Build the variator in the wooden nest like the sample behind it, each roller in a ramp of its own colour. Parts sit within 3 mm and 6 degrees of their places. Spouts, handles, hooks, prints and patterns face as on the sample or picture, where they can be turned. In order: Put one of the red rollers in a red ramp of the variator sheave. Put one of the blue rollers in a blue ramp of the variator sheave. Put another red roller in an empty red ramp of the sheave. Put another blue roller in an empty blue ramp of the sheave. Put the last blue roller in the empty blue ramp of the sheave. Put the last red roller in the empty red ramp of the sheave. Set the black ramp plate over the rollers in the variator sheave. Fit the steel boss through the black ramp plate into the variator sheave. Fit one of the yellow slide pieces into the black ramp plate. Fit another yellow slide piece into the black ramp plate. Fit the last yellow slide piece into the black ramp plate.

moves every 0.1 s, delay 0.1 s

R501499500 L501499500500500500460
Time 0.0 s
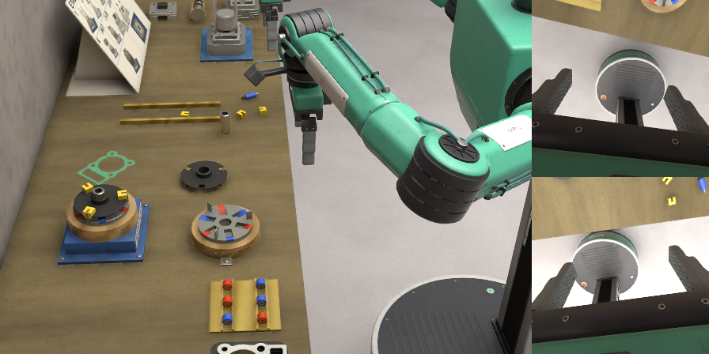C537 R495698642500600500493499600110e541656723 L511702543501600500492500600110e554659462

L499503499500500500460
L495509496500500501460
L488520492500500501460
L480532487500501501469
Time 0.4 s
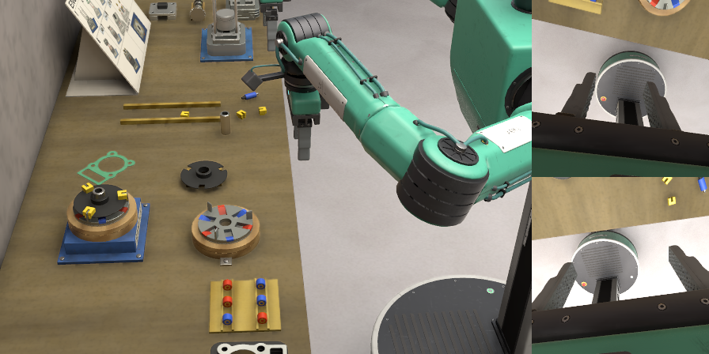C537 R495698642500600500493500600110e541656723 L508707542500600500492500600036e553662461

L474543482
L470548480500501500500e497523497
L469551479500501500500e495523500
L468551480e494523502
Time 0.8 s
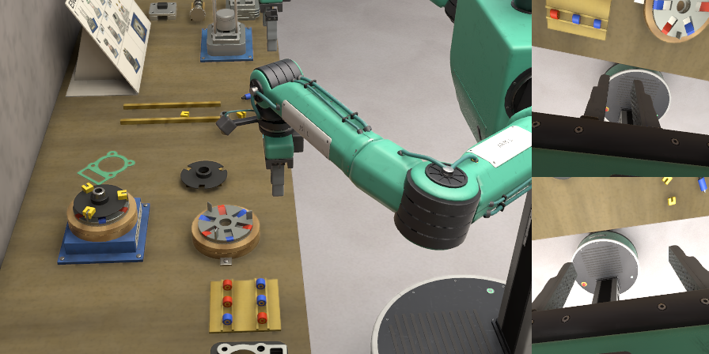C537 R495698642500600501493499600110e541656723 L495727534501600500494500600026e552672460

L468552480500501501500
L468551480500502501500
L469549480
L472544482500501501500
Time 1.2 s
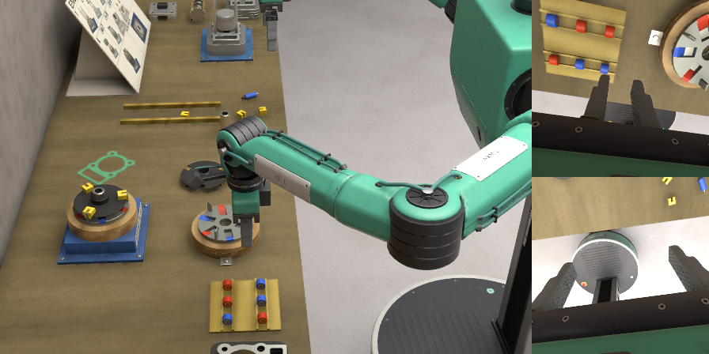C537 R495698642500600501493499600110e541656723 L481750525501600500496500600026e549683462

L479534486e491514509
L487522491
L493510496
hold
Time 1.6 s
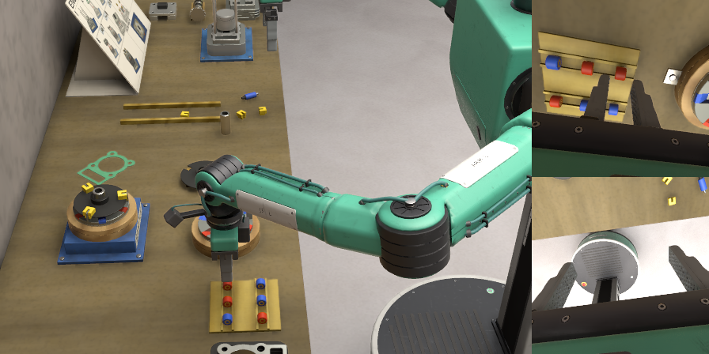C537 R495698642500600500493499600110e541656723 L474761520500600500496500600026e547687464

L500499500
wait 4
L502498501
hold
hold
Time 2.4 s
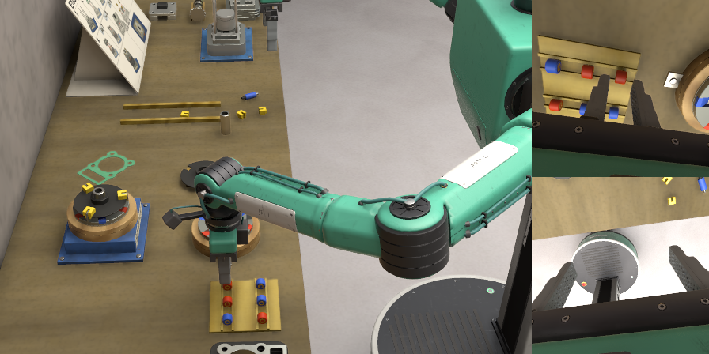C537 R495698642500600501493499600110e541656723 L474761521500600500496500600026e547687464

L501500500
L501506500
L502513500
L502514501
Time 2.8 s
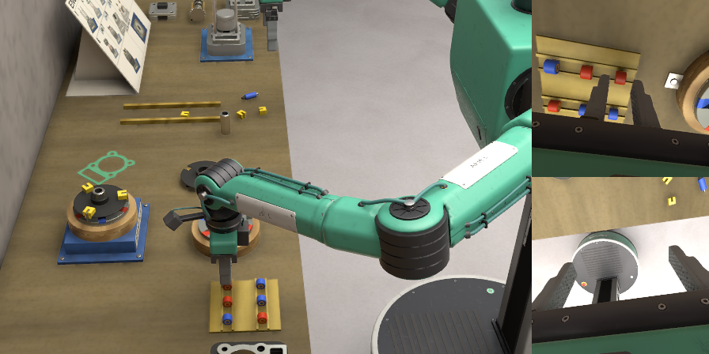C537 R495698642500600500493499600110e541656723 L474764521500600500496500600026e547689465

L501510501500500500492
L501505500
L501501500500500500491
hold
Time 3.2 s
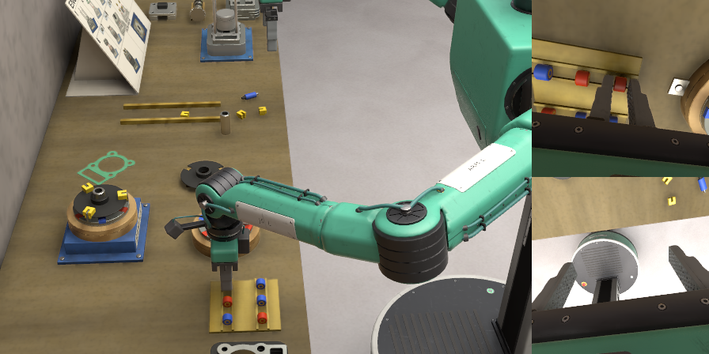C537 R495698642500600501493499600110e541656723 L474767521500600500497500600013e546690465

L501499500
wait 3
L501498500
L501492500
L501482501500501500500
L502468507500502500500
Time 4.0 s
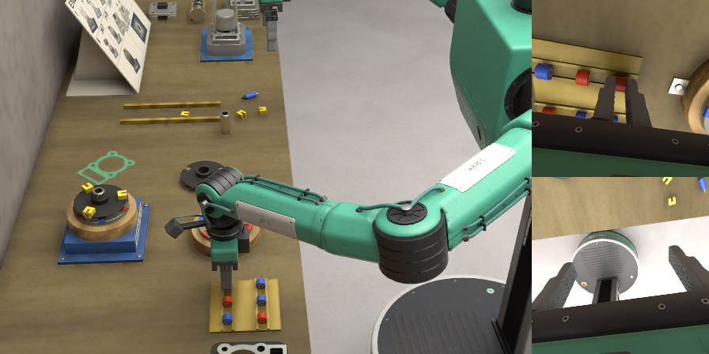C537 R495698642500600501493499600110e541656723 L474765521500600500497500600013e547689465

L503458515500504500500e494481505
L505461532500509500500e488482513
L507472548500513500500e481488522
L508487559500515500500e475495531
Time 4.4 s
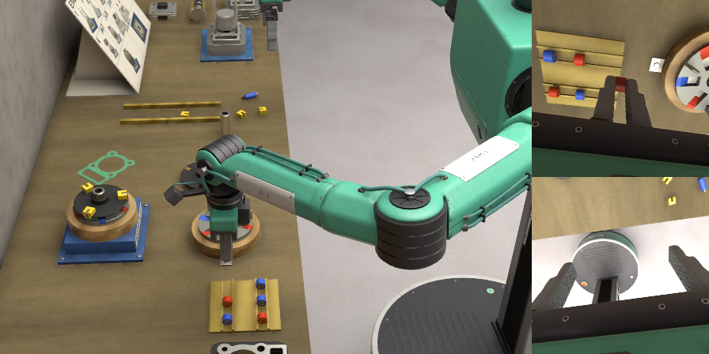C537 R495698642500600501493499600110e541655723 L476749531500600500507500600013e543682469

L507498561500516500500e474500535
L507506552500514500500
L506510537500510500500
L504514519501506500500
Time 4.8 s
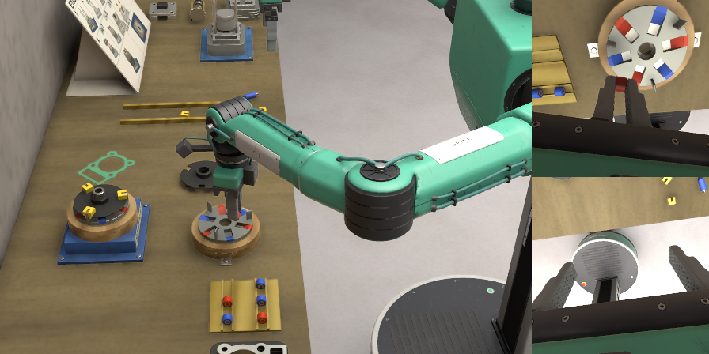C537 R495698643500600500493500600110e541656723 L478749554500600499528501596013e534683482

L502514506
L501508500
L501503499
hold
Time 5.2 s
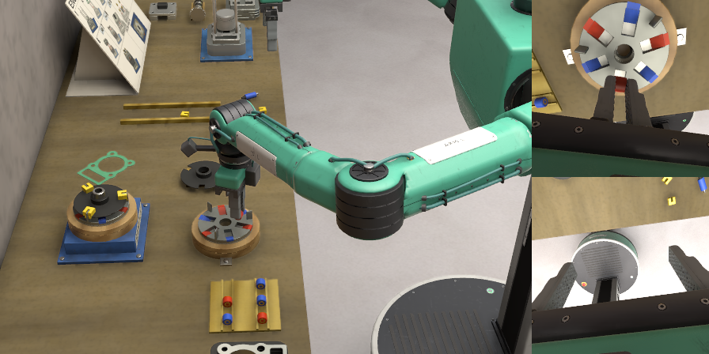C537 R495698642500600501493499600110e541656723 L479754557500600500531500595013e533685483

hold
hold
L503499499
L504499499
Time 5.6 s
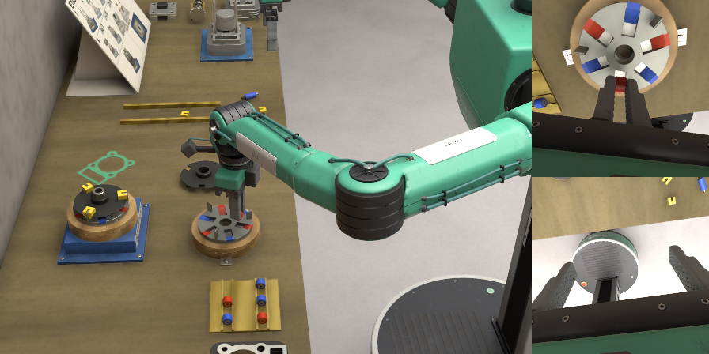C537 R495698643500600500493500600110e541656723 L479754557500600500531500595013e533685482

L504501500
L502503500
L501505500499500500500
L501505499
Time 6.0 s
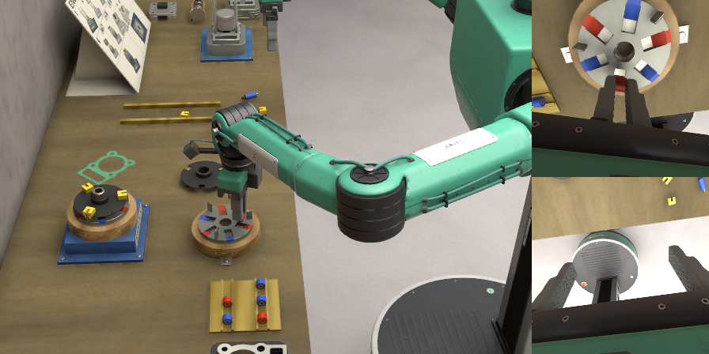C537 R495698642500600500493500600110e541656723 L480756557500600500531500595013e533686482

L501505499
L501505499
L501505500
L501504500
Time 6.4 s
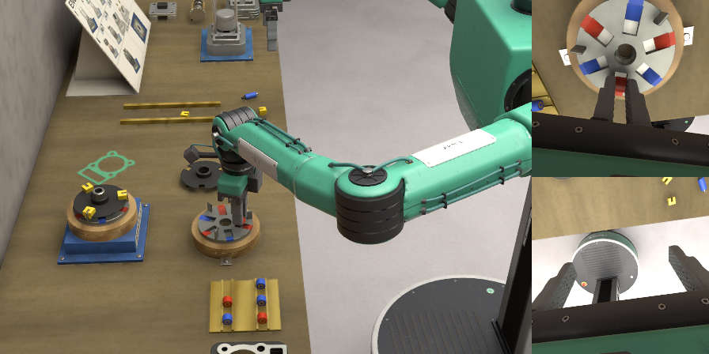C537 R495698642500600500493500600110e541656723 L480759557500600499531501595013e533687483

L501504500
L501505500
hold
hold
